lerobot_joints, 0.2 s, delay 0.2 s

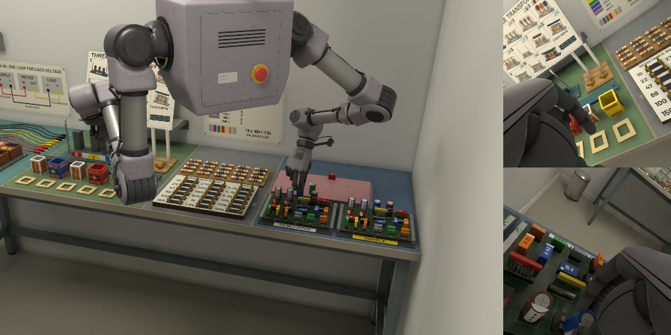R joints -37 49 115 72 -82 -111, 144 -390 60, 2 -5 -100, -54 84 -6, 16, tips 12 27 125, 21 55 121, 5 59 122, -12 43 55, -28 40 51. L joints -8 3 138 22 -98 -24, 370 216 236, 0 0 -100, -82 57 0, 22, tips 15 -21 124, 23 -72 125, 5 -44 74, -11 -40 66, -27 -38 59. Torso joints 608. Base. Camera -1070 568 844, 77 -48 -42, -51 -86 3
{"right_j1.pos": -37.2, "right_j2.pos": 48.9, "right_j3.pos": 114.8, "right_j4.pos": 72.4, "right_j5.pos": -81.7, "right_j6.pos": -111.3, "right_grip.pos": 16, "right_thumb_x.pos": 11.9, "right_thumb_y.pos": 26.5, "right_thumb_z.pos": 125.3, "right_index_x.pos": 21.3, "right_index_y.pos": 55.3, "right_index_z.pos": 121.4, "right_middle_x.pos": 5.0, "right_middle_y.pos": 59.3, "right_middle_z.pos": 122.0, "right_ring_x.pos": -11.8, "right_ring_y.pos": 43.3, "right_ring_z.pos": 55.1, "right_little_x.pos": -27.7, "right_little_y.pos": 40.0, "right_little_z.pos": 50.8, "left_j1.pos": -7.9, "left_j2.pos": 2.5, "left_j3.pos": 138.3, "left_j4.pos": 22.2, "left_j5.pos": -97.6, "left_j6.pos": -24.4, "left_grip.pos": 23, "left_thumb_x.pos": 14.7, "left_thumb_y.pos": -21.0, "left_thumb_z.pos": 124.1, "left_index_x.pos": 22.7, "left_index_y.pos": -71.6, "left_index_z.pos": 125.5, "left_middle_x.pos": 5.0, "left_middle_y.pos": -43.7, "left_middle_z.pos": 74.0, "left_ring_x.pos": -11.3, "left_ring_y.pos": -40.1, "left_ring_z.pos": 66.1, "left_little_x.pos": -27.1, "left_little_y.pos": -37.7, "left_little_z.pos": 59.0, "t1.pos": 608.2, "forward.pos": 0.0, "left.pos": 0.0, "turn_left.pos": 0.0}

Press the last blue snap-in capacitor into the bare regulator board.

{"right_j1.pos": -38.3, "right_j2.pos": 47.4, "right_j3.pos": 115.7, "right_j4.pos": 68.8, "right_j5.pos": -83.5, "right_j6.pos": -115.8, "right_grip.pos": 1, "right_thumb_x.pos": 18.4, "right_thumb_y.pos": 59.7, "right_thumb_z.pos": 114.0, "right_index_x.pos": 20.2, "right_index_y.pos": 43.4, "right_index_z.pos": 115.7, "right_middle_x.pos": 5.0, "right_middle_y.pos": 43.9, "right_middle_z.pos": 113.6, "right_ring_x.pos": -11.8, "right_ring_y.pos": 43.4, "right_ring_z.pos": 55.0, "right_little_x.pos": -27.3, "right_little_y.pos": 39.3, "right_little_z.pos": 51.4, "left_j1.pos": -7.8, "left_j2.pos": 2.5, "left_j3.pos": 138.3, "left_j4.pos": 22.2, "left_j5.pos": -97.6, "left_j6.pos": -24.4, "left_grip.pos": 23, "left_thumb_x.pos": 14.8, "left_thumb_y.pos": -20.4, "left_thumb_z.pos": 124.1, "left_index_x.pos": 22.1, "left_index_y.pos": -71.0, "left_index_z.pos": 125.4, "left_middle_x.pos": 5.0, "left_middle_y.pos": -43.8, "left_middle_z.pos": 73.5, "left_ring_x.pos": -11.3, "left_ring_y.pos": -40.1, "left_ring_z.pos": 66.2, "left_little_x.pos": -27.1, "left_little_y.pos": -37.8, "left_little_z.pos": 58.8, "t1.pos": 608.2, "forward.pos": 0.1, "left.pos": 0.0, "turn_left.pos": 0.0}
